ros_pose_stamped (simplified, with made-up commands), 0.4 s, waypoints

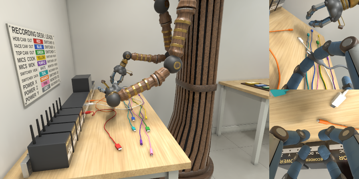R 508 -338 123, 46 -9 -89, 76 57 33, 31, tips 0 -25 179, 25 0 179, 0 25 179, -25 0 179. L 515 11 145, -6 -100 -3, -14 -2 99, 7, tips 0 13 163, 115 0 177, 0 -14 163, -116 0 177. Base. Camera 535 1170 436, -14 -96 -25, -99 15 -3
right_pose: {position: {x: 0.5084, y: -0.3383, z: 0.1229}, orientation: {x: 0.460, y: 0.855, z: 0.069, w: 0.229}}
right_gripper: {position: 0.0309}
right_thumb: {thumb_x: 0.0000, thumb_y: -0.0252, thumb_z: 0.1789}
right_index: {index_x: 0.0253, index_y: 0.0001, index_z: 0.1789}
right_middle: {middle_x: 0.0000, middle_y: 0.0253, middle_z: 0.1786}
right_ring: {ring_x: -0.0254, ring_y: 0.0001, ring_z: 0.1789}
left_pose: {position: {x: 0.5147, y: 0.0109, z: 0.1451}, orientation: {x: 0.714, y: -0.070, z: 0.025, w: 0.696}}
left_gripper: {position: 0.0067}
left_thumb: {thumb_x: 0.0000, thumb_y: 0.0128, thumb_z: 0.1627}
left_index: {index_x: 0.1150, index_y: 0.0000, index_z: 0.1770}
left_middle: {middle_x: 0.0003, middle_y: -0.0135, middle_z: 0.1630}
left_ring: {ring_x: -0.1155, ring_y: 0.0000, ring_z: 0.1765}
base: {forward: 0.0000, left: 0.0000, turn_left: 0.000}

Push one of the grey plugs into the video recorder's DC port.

right_pose: {position: {x: 0.5250, y: -0.3482, z: 0.1254}, orientation: {x: 0.378, y: 0.865, z: -0.014, w: 0.329}}
right_gripper: {position: 0.0310}
right_thumb: {thumb_x: 0.0000, thumb_y: -0.0260, thumb_z: 0.1782}
right_index: {index_x: 0.0252, index_y: 0.0001, index_z: 0.1789}
right_middle: {middle_x: 0.0000, middle_y: 0.0250, middle_z: 0.1786}
right_ring: {ring_x: -0.0252, ring_y: 0.0001, ring_z: 0.1790}
left_pose: {position: {x: 0.5087, y: 0.0187, z: 0.1627}, orientation: {x: 0.686, y: 0.037, z: -0.041, w: 0.726}}
left_gripper: {position: 0.0000}
left_thumb: {thumb_x: 0.0000, thumb_y: 0.0061, thumb_z: 0.1577}
left_index: {index_x: 0.1151, index_y: 0.0000, index_z: 0.1769}
left_middle: {middle_x: -0.0003, middle_y: -0.0030, middle_z: 0.1559}
left_ring: {ring_x: -0.1156, ring_y: 0.0000, ring_z: 0.1764}
base: {forward: 0.0002, left: -0.0001, turn_left: -0.001}
